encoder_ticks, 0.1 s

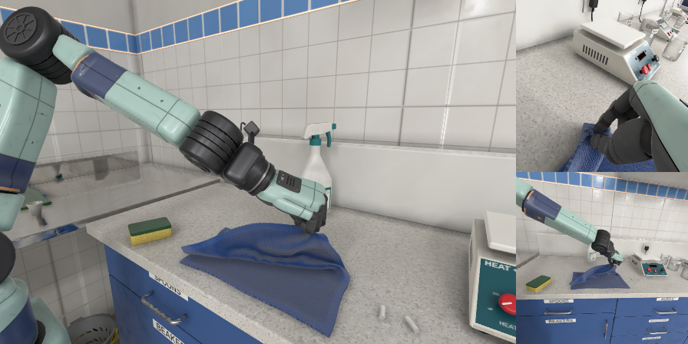R joints 85 -28 111 108 84 29 -39, 431 408 990, -2 45 -89, 93 33 14, 0, tips 14 41 124, 16 56 125, 6 45 63, -10 43 56, -22 41 51. Camera 634 -13 1202, -59 77 -23, 80 61 -1
3012,1730,3307,3278,3009,2377,1608,0,14,41,124,16,56,125,6,45,63,-10,43,56,-22,41,51

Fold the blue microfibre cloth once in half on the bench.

3088,1738,3350,3324,3173,2390,1534,0,20,73,106,24,22,106,6,45,63,-10,43,55,-21,41,52
